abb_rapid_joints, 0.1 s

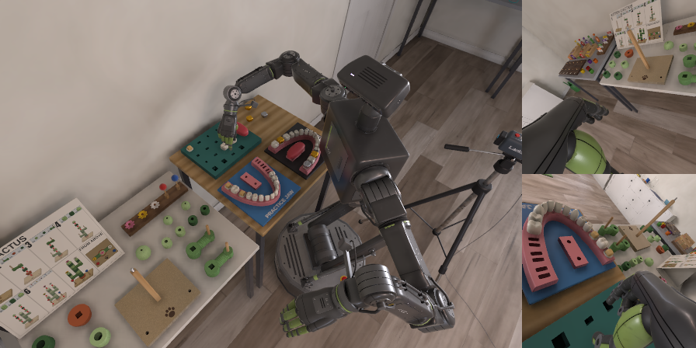R joints 77 76 -87 100 115 -56 -55, 433 -317 96, -1 1 -100, 38 92 0, 28, tips 15 17 124, 15 76 125, 6 44 74, -10 40 66, -22 39 59. L joints -23 78 68 112 87 -100 10, 334 486 328, 0 0 -100, -100 0 0, 96, tips 15 12 123, 21 -106 124, 4 -106 125, -13 -107 122, -28 -104 102. Torso joints 403. Base. Camera 487 647 1124, -12 -59 -80, -98 18 1
T_ROB_R: MoveAbsJ [76.6,75.5,-86.9,99.5,115.4,-56.1,-54.6], vmax, fine, tool0;
T_ROB_R: g_MoveTo 27.8;
T_ROB_R: Set_thumb [15.4,17.2,124.1];
T_ROB_R: Set_index [15.2,76.5,125.5];
T_ROB_R: Set_middle [6.4,43.5,74.3];
T_ROB_R: Set_ring [-9.7,40.3,65.7];
T_ROB_R: Set_little [-21.7,39.5,59.4];
T_ROB_L: MoveAbsJ [-22.8,77.7,68.2,111.7,87.2,-99.5,10.4], vmax, fine, tool0;
T_ROB_L: g_MoveTo 96.0;
T_ROB_L: Set_thumb [15.0,12.0,123.1];
T_ROB_L: Set_index [21.1,-105.6,124.2];
T_ROB_L: Set_middle [4.0,-106.2,125.3];
T_ROB_L: Set_ring [-12.6,-106.9,121.5];
T_ROB_L: Set_little [-28.2,-104.4,102.2];
Set_torso [402.6];
Set_base [0.0,0.0,0.0];

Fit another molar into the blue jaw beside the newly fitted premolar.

T_ROB_R: MoveAbsJ [76.6,77.7,-87.5,100.8,106.8,-48.4,-36.8], vmax, fine, tool0;
T_ROB_R: g_MoveTo 27.7;
T_ROB_R: Set_thumb [15.5,16.5,124.1];
T_ROB_R: Set_index [15.2,76.8,125.4];
T_ROB_R: Set_middle [6.4,44.0,74.1];
T_ROB_R: Set_ring [-9.7,40.2,65.0];
T_ROB_R: Set_little [-21.6,39.5,59.5];
